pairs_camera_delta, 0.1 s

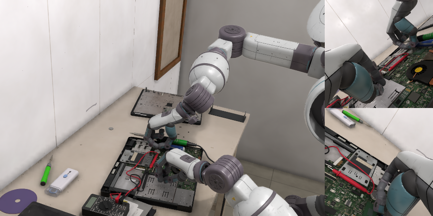R -17 148 1361, -12 88 45, -97 -20 14, 0, tips 24 49 133, 28 64 135, 9 55 79. L 12 225 1180, -43 62 66, 63 73 -27, 0, tips 20 -52 151, 31 -66 155, 5 -64 155. Camera 782, 8 -89 -45

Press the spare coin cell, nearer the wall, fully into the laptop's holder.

R: position x=+0 y=+0 z=+0 rotation rx=+0.0 ry=+0.0 rz=-0.1 grip=+1 thumb thumb_x=+1 thumb_y=+4 thumb_z=-2 index index_x=+1 index_y=-4 index_z=-2 middle middle_x=+0 middle_y=+0 middle_z=+0 | L: position x=+0 y=+0 z=+0 thumb thumb_x=+1 thumb_y=+1 thumb_z=+1 index index_x=+0 index_y=+2 index_z=-1 middle middle_x=+0 middle_y=+1 middle_z=-1
